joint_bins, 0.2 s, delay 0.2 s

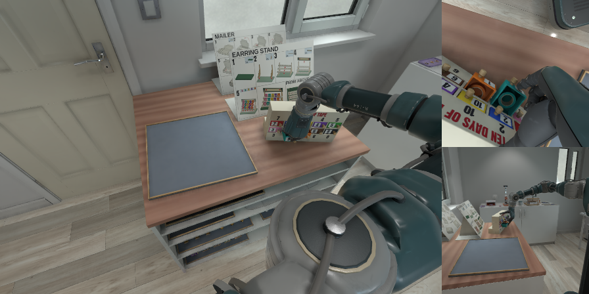R joints 82 119 -97 103 -98 65 39, 245 -659 935, 47 -62 -63, -38 50 -77, 76, tips 14 -18 121, 15 101 125, 7 44 74, -10 40 66, -22 39 59. Torso joints 702. Base. Head -50 48. Camera 100 -65 1422, 43 -51 -74, -77 -64 0

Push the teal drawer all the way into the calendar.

127 130 128 132 121 123 132 161 128 132 129 128 128 128 128 128 128 128 128 128 128 128 128 128 128 128 128 128 128
